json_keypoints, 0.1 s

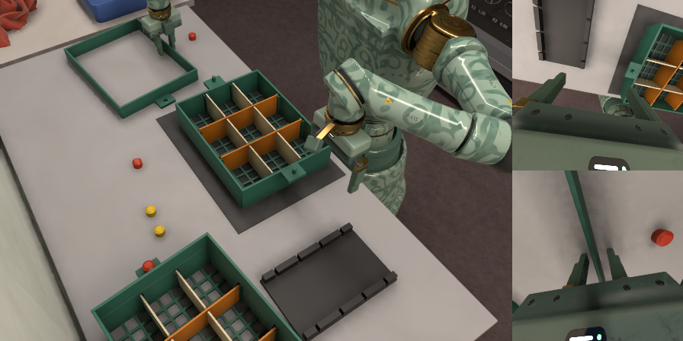R 509 -423 15, 0 0 -100, -98 -20 0, 34. L 420 340 209, 0 0 -100, 8 -100 0, 110. Base. Camera 833 782 935, -29 -55 -79, -88 47 0
{"right": {"points": [508.5, -423.4, 134.8, 535.5, -417.8, 14.9, 482.4, -428.9, 14.7]}, "left": {"points": [419.6, 339.7, 328.6, 425.2, 275.3, 208.4, 414.9, 404.8, 208.8]}, "base": [0.0, 0.0, 0.000]}

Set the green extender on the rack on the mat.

{"right": {"points": [508.8, -423.4, 135.3, 519.3, -421.3, 15.3, 499.5, -425.4, 15.3]}, "left": {"points": [419.6, 339.8, 328.6, 425.1, 275.3, 208.4, 414.8, 404.9, 208.7]}, "base": [0.0, -0.1, 0.000]}
